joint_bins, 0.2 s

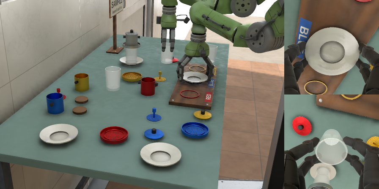R joints 20 -29 62 71 133 130 23, 405 -317 99, 0 0 -100, 0 100 0, 44, tips 19 -31 146, 18 30 146, -18 29 146, -18 -30 146. L joints -56 -5 27 77 138 122 21, 301 -127 35, 0 0 -100, 99 12 0, 98, tips 19 58 147, 18 -56 147, -18 -55 147, -18 59 147. Torso joints 799. Base. Camera 502 1207 557, 1 -91 -42, -100 -2 2

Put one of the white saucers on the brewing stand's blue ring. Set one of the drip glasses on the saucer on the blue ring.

128 128 128 128 128 128 128 59 128 128 128 128 128 128 128 128 128 128 128 128 128 128 128 128 128 128 128 202 128 132 128 128 120 127 128 120 127 128 139 127 128 128 128 128
